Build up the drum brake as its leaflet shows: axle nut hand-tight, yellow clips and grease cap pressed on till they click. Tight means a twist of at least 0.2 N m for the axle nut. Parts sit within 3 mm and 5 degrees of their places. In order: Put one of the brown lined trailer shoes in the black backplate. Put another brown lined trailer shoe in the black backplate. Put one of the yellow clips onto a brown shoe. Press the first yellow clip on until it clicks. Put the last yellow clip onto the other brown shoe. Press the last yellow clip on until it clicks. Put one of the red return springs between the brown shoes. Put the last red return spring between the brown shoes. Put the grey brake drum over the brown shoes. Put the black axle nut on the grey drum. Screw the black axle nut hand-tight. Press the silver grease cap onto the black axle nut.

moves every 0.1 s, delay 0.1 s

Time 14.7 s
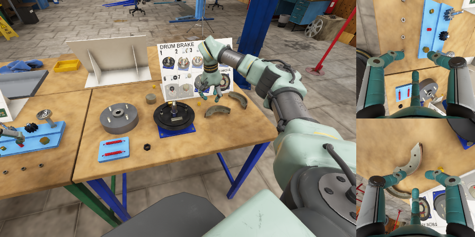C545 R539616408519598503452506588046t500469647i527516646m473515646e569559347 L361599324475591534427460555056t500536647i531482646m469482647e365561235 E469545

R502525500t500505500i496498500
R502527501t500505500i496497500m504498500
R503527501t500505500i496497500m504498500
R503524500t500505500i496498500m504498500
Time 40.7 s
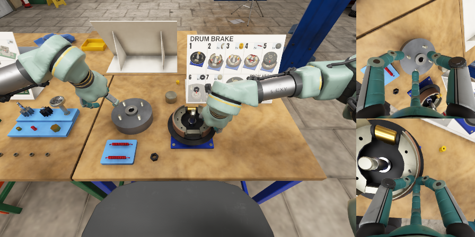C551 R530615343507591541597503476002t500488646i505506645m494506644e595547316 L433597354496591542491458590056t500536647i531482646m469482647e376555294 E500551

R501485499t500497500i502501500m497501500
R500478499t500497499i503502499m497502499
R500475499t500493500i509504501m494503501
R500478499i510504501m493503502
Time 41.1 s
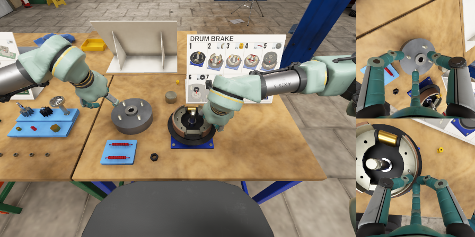C551 R530609342507591541597503476012t500484645i509508645m490508644e595543316 L433597353496591542491458590056t500536647i531482646m469482647e376555293 E500551

R501483499t500496501m493502502
R501490499i505501501m495501502
hold
R501498499
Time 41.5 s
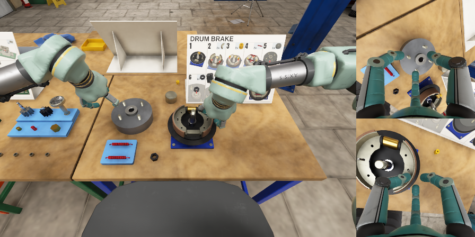C551 R530605343507591540597503476024t500480646i517510646m483510646e595540315 L433597353496591542491458590056t500536647i531482646m469482647e376555293 E500551

hold
hold
R507499508497498500500t500491500i508504500m492504500
R514499518493496499500t500489500i510506500m490506500
R524500533489494500500
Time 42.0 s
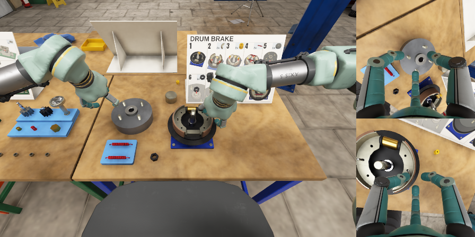C551 R532605345507592537598502478037t500472646i523513646m477513647e597540315 L433597353496591542491458590056t500536647i531482646m469482647e376555293 E500551

R529503541485492500500
R533511546483490501500
R531520544483489501500t500499500
R528527540484489502500
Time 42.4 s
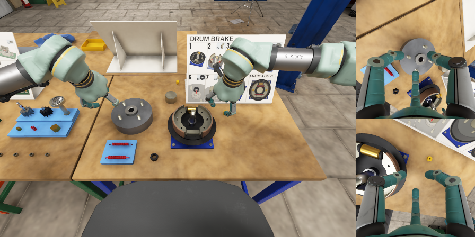C551 R542609360504598519599499489047t500468646i528516646m473516647e600542313 L433597353496591542491458590056t500536647i531482646m469482647e375555293 E500551

R524529534486490502500
R520527528488492502500
R516524522491493502500
R510519513494496501500
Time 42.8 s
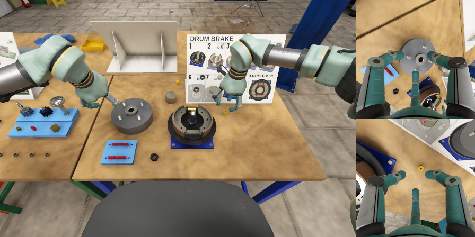C551 R550619371500600502600500500048t500468646i528516646m472516647e595547316 L433597353496591542491458590056t500536647i531482646m469482647e376554293 E500551

R505515506497497500500
R501509500
hold
hold
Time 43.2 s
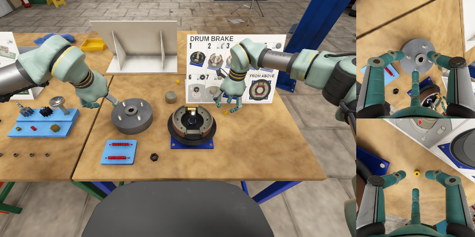C551 R551624372500600499600500502048t500468646i528516646m472516647e593550317 L433597353496591542491458590056t500536647i531482646m469482647e376554293 E500551

hold
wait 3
R502503499t500504500i496497500m505497500
R503509498500501500500
R504515498t500504500i496498500
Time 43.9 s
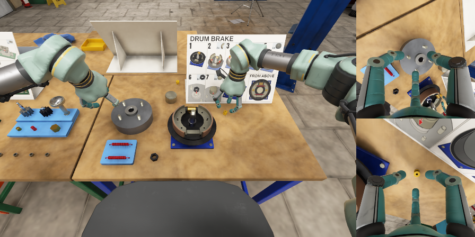C551 R551624373500600500600500502043t500470646i526515647m474515647e593550317 L433597353496591542491458590056t500536647i531482646m469482647e376554293 E500551

R503517498t500504500i496498500m505497500
R502516498t500504500i496498500m505497500
R501514498t500504500i496498500
R500510498t500504500i496498500m505497500
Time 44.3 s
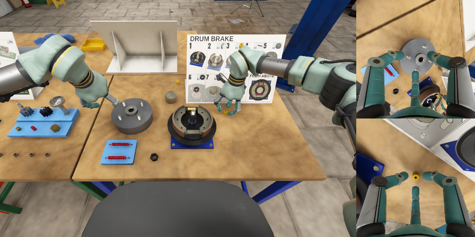C551 R552631372500600499600500501032t500475646i521512647m480511647e593554317 L433597353496591542491458590056t500536647i531482646m469482647e376554293 E500551

R500507498t500504500i496498500m505497500
R500503499t500504500i496497500m505497500
Rt500504500i496497500m505497500
Rt500504500i496497500m505497500
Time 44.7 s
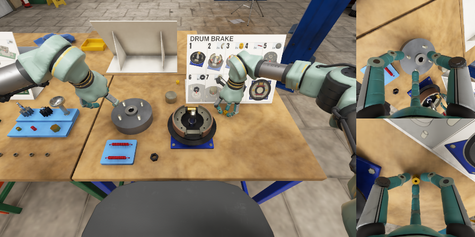C551 R552633372500600500600500501021t500480646i517510647m486508647e592556317 L433597353496591542491458590056t500536647i531482646m469482647e376554293 E500551

Rt500504500i496498500m505497500
Rt500504500i495498500m505497499
Rt500502500i499500500m501499499
Rt500502499i495497497m506497497
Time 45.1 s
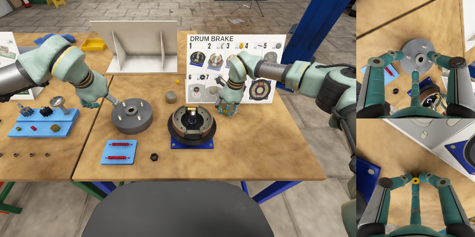C551 R552633372500600500600500501014t500484647i514508648m489506648e592556317 L433597353496591542491458590056t500536647i531482646m469482647e376554293 E500551

Rt500506497i491495495m510495495
Rt500508496i488493493m513493493
Rm512494493
hold
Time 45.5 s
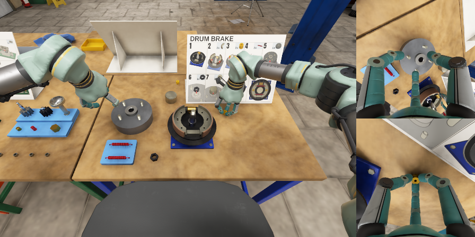C551 R552633372500600500600500501012t500484646i514507646m490505647e592556317 L433597353496591542491458590056t500536647i531482646m469482647e376554293 E500551

hold
R500488499501499500500m511495494
R497476500501497500500
R488461502501491500500
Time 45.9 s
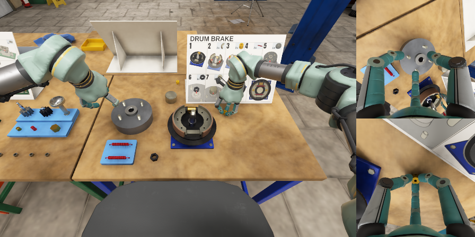C551 R552632372500600500600500502012t500484646i514507646m490505647e593554317 L433597353496591542491458590056t500536647i531482646m469482647e376554293 E500551

R477453504500484500500
R469448507500480500500
R466447508499478500500
R463451505499478500500
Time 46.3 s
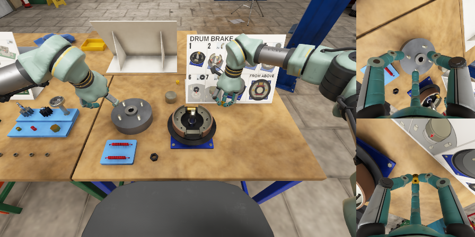C551 R544616375500600501598500521012t500484646i514507646m490505647e586543320 L433597353496591542491458590056t500536647i531482646m469482647e375554293 E500551

R461457500500478500500
R456467493500478500500
R453475487500478500500
R448485481500478500500
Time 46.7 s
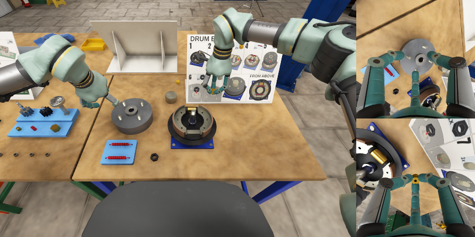C551 R529602374500600500589500546012t500484646i514507646m490505647e576534322 L433597353496591542491458590056t500536647i531482646m469482647e376554293 E500551

R446493477500479500500
R448499471500479501500
R452504465500479501500
R461508460500479501500
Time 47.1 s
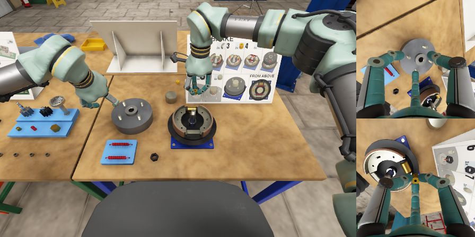C551 R511599366500600500573500568012t500484646i514507646m490505647e567532324 L433597353496591542491458590056t500536647i531482646m469482647e376554293 E500551

R469511457500480500500
R478511460500483500500
R483511466500486500500
R490511476500491500500
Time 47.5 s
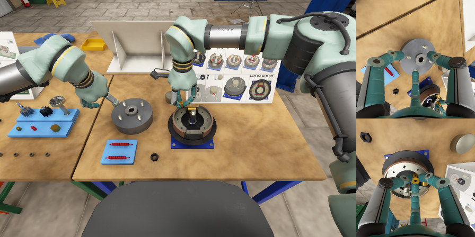C551 R499603352500600500555500583012t500484646i514507646m490505647e564534325 L433597353496591542491458590056t500536647i531482646m469482647e376554293 E500551

R494511486499494501500
R498507493
R500503497
R501499498500500500500
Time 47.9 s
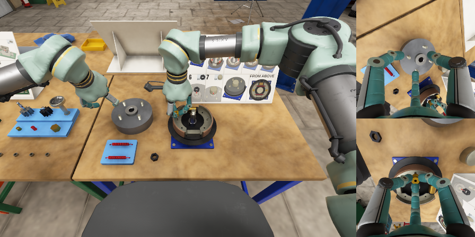C551 R497607347500600500549501587012t500484646i514507646m490505647e563536325 L433597353496591542491458590056t500536647i531482646m469482647e376554293 E500551

Rt500508496m511496494
hold
hold
hold
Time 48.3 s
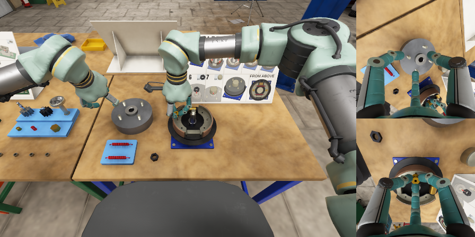C551 R497607347500600500549500587012t500485646i514507646m490506647e563536325 L433597353496591542491458590056t500536647i531482646m469482647e376554293 E500551

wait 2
R504502499
R505505499501500500500
R505507499
R503507499
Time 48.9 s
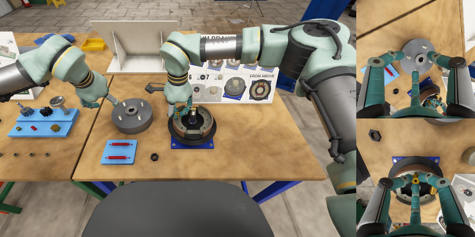C551 R498609347500600500549500587012t500485646i514507646m490506647e564536325 L433597353496591542491458590056t500536647i531482646m469482647e376554293 E500551

R502507499
R501506499
R501504499
hold
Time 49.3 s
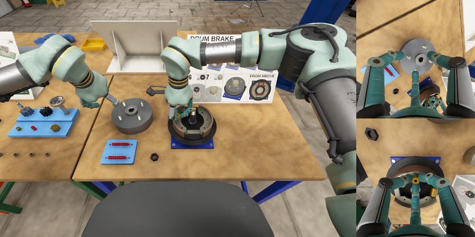C551 R498611347500600500549500587012t500485646i514507646m490506647e564538325 L433597353496591542491458590056t500536647i531482646m469482647e376554293 E500551

hold
hold
Rt500505498i491496496m509497496
R501498498500499500500t500502499i497498499m503499499
R501495498t500499500i501500500m499500500
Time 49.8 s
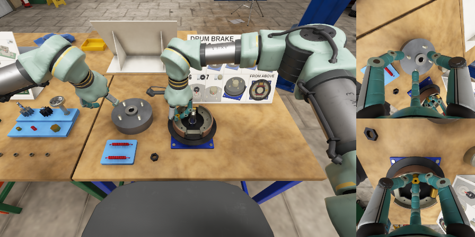C551 R498612347500600500549500587012t500484646i514508647m490506647e564538325 L433597353496591542491458590056t500536647i531482646m469482647e376554293 E500551

R500492498500500500500t500498500i502501500m498501500e499500500
R500492498t500497500i503502500m497502500e499500500
Rt500497500e500502500
Rt500498500m496502500
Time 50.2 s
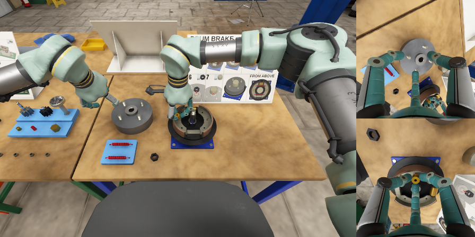C551 R498610347500600500549500587019t500481646i517509647m487507647e564538325 L433597353496591542491458590056t500536647i531482646m469482647e376554293 E500551

Rm496503499
hold
Rt500503501i495498500m505497500
Rt500504501m503498501
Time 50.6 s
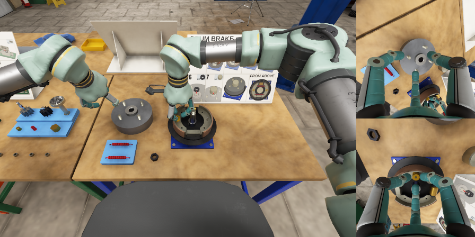C551 R498610347500600500549500587021t500481646i517509647m485509646e564538325 L433597353496591542491458590056t500536647i531482646m469482647e376554293 E500551

Rt500505500i494497499m504498500
Rt500506500i494497500m505497500
Rt500506500i495497500m505497500
Rt500505500i495497500m505497500
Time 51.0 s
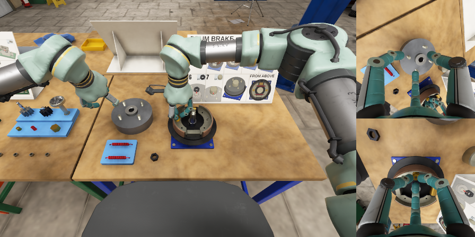C551 R498610347500600500549500587007t500488647i510506647m491506647e564538325 L433597353496591542491458590056t500536647i531482646m469482647e376554293 E500551

Rt500506500i495497500m505497500
Rt500506500i495497500m505497500
Rt500502499i497498499m503498499
R501502499t500505497i493496496m507496496
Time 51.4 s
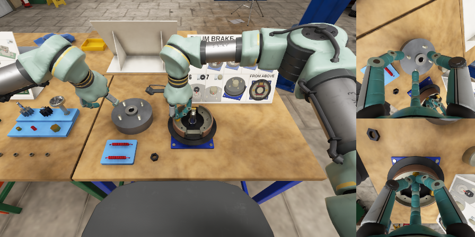C551 R498610347500600500549500587000t500492648i507504648m493504648e564538325 L433597353496591542491458590056t500536647i531482646m469482647e376554293 E500551

R501506499t500506497i492496496m507496496
R501510499m507496496
R501511499
Rt500507497i491495495m509495495
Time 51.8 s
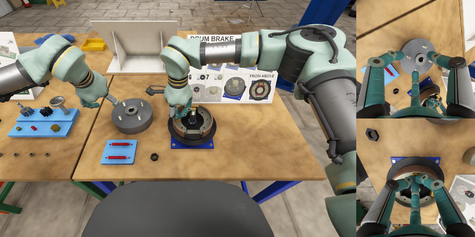C551 R498611348500600501549499587000t500492647i506503647m494503647e564539326 L433597354496591542491458590056t500536647i531482646m469482647e376555294 E500551

R501510499t500511494i486492491m514492491
Rt500513493i483491489m517491489
hold
R501510498i484491490m517491490
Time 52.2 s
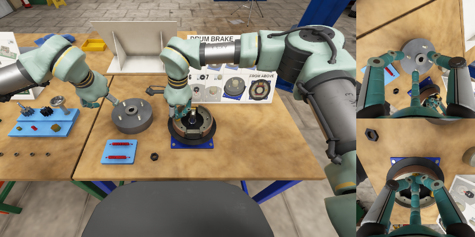C551 R497611348500600501549499587000t500493647i506503647m494503647e563539326 L433597354496591542491458590056t500536647i531482646m469482647e376555294 E500551

R501508498
R501500498t500508495i489494493m511494493
R501490498t500499498i499500497m502500497
R501480498t500494499i506503499m495504499
R501471498t500494500i506504500m494504500
R502473497
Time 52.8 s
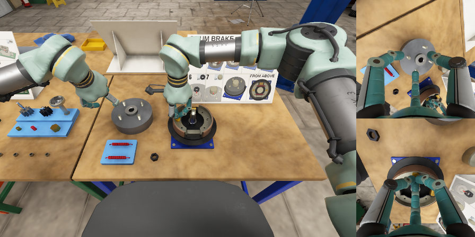C551 R498607347500600500549500587003t500489646i508505646m492505646e564535324 L433597353496591542491458590056t500536647i531482646m469482647e376554293 E500551

R502480498
R501489498
R501495499
hold
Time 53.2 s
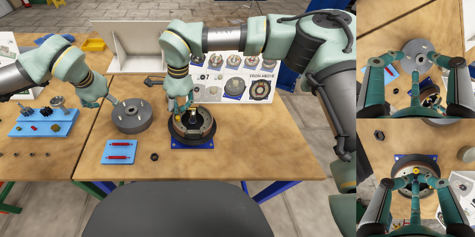C551 R498601347500600500549500587011t500486646i512507647m488507647e564532324 L433597353496591542491458590056t500536647i531482646m469482647e376554294 E500551

hold
hold
hold
hold
R501490499
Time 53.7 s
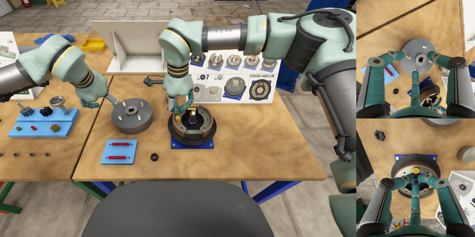C551 R498601347500600500549500587011t500486646i512507647m488507647e564532324 L433597353496591542491458590056t500536647i531482646m469482647e376554293 E500551

R501481499
R501476499
R501480499
R501488498
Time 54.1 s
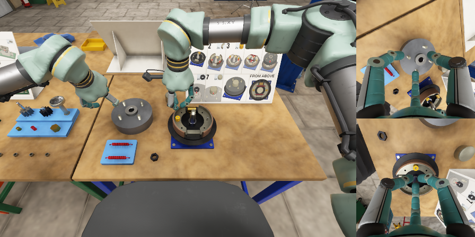C551 R498595347500600500549500587011t500486646i512507647m488507647e564527323 L433597353496591542491458590056t500536647i531482646m469482647e376554293 E500551

R501494499
hold
hold
hold
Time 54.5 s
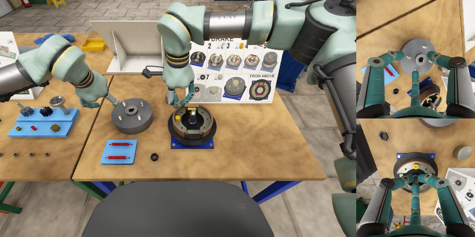C551 R498593347500600500549500587011t500486646i512507647m488507647e564527323 L433597353496591542491458590056t500536647i531482646m469482647e376554293 E500551

hold
B501499494
B501498484
B502497472
B503496461
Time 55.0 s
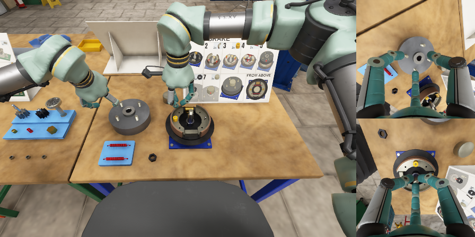C551 R498593347500600500549500587011t500486646i512507647m488507647e565527323 L433597353496591542491458590056t500536647i531482646m469482647e377554294 E500551

B504495450
B505494441
B505493433
B505492426
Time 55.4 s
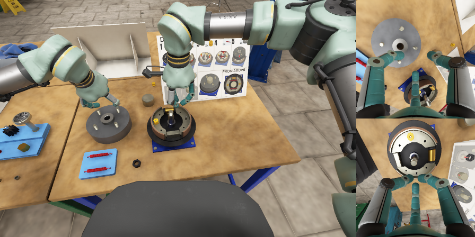C551 R498593347500600500549500587011t500486646i512507647m488507647e564527323 L433597353496591542491458590056t500536647i531482646m469482647e376554293 E500551

B506491421
B506491417
B506491416
B506491417
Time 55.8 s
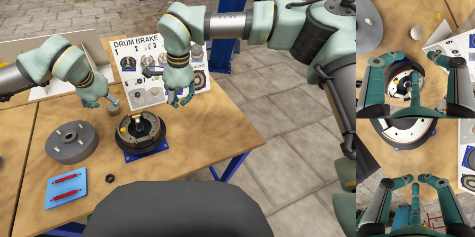C551 R498593347500600500549500587011t500486646i512507647m488507647e564527323 L433597353496591542491458590056t500536647i531482646m469482647e376554293 E500551

B506491419
B506492423
B505493428
B505493436
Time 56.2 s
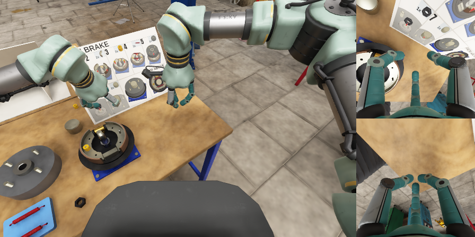C551 R498593347500600500549500587011t500486646i512507647m488507647e564527323 L433597353496591542491458590056t500536647i531482646m469482647e376554293 E500551

B504494444
B504495455
B503497465
B502498477
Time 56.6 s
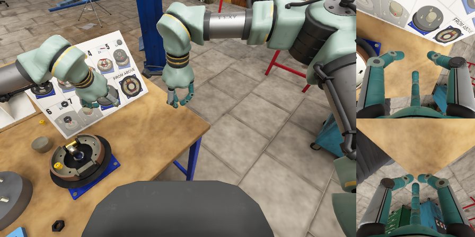C551 R497593347500600500549500587011t500486646i512507647m488507647e563527323 L433597353496591542491458590056t500536647i531482646m469482647e375554293 E500551

B501499489
hold
hold
hold
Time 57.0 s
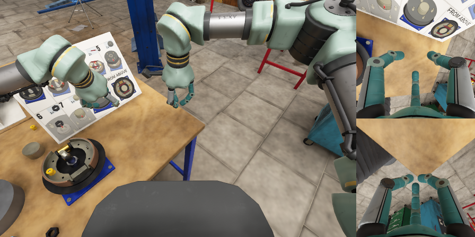C551 R498593347500600500549500587011t500486646i512507647m488507647e564527323 L433597353496591542491458590056t500536647i531482646m469482647e376554293 E500551

hold
hold
E501500
E513500
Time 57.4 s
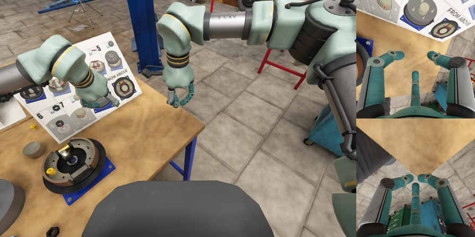C551 R498593347500600500549500587011t500486646i512507647m488507647e564527323 L433597353496591542491458590056t500536647i531482646m469482647e376554293 E500551

E538500
E571501
E605502
E630502
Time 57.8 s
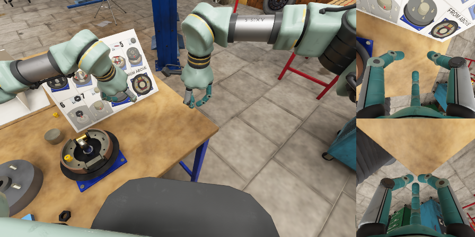C551 R524593344500600500567500574011t500486646i512507647m488507647e583527306 L462597365505591542512458590056t500536647i531482646m469482647e393554319 E513551

E645502
E645502
E632502
E606502
